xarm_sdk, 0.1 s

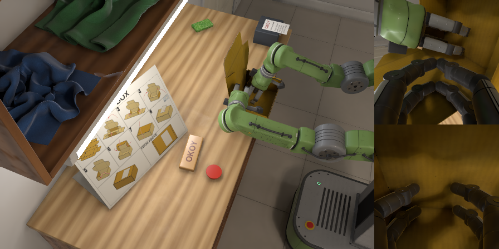R 601 -34 883, 30 1 -96, -6 100 0, 39, tips 19 -30 146, 18 26 146, -18 31 147, -18 -31 146. L 624 56 974, 11 -88 -47, -1 47 -88, 0, tips 18 6 147, 18 -6 147, -18 -8 145, -18 5 146. Base. Camera 472 967 1999, 22 -55 -81, -92 -38 0
right.set_servo_cartesian([600.7, -34.5, 883.1, -179.8, 17.2, -176.7])
right.set_gripper_position(265)
right.move_thumb(18.6, -29.6, 146.3)
right.move_index(18.4, 25.7, 145.7)
right.move_middle(-18.4, 30.7, 147.0)
right.move_ring(-18.4, -30.7, 146.5)
left.set_servo_cartesian([623.8, 56.0, 974.3, -117.8, 2.3, -173.9])
left.set_gripper_position(0)
left.move_thumb(18.1, 5.7, 147.0)
left.move_index(18.4, -6.3, 147.2)
left.move_middle(-18.4, -7.6, 145.5)
left.move_ring(-18.4, 4.9, 146.4)
base.move(0.0, 0.0, 0.0)

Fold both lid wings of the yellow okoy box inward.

right.set_servo_cartesian([598.5, -35.6, 870.4, -179.8, 17.0, -176.4])
right.set_gripper_position(293)
right.move_thumb(18.5, -28.0, 147.2)
right.move_index(18.4, 31.7, 147.7)
right.move_middle(-18.4, 31.0, 147.0)
right.move_ring(-18.4, -31.3, 147.0)
left.set_servo_cartesian([606.3, 66.0, 974.3, -118.0, 3.2, -172.9])
left.move_thumb(18.1, 1.0, 144.9)
left.move_index(18.4, 0.4, 144.1)
left.move_middle(-18.4, -4.3, 144.1)
left.move_ring(-18.4, -0.6, 143.9)
base.move(0.0, 0.2, 0.0)
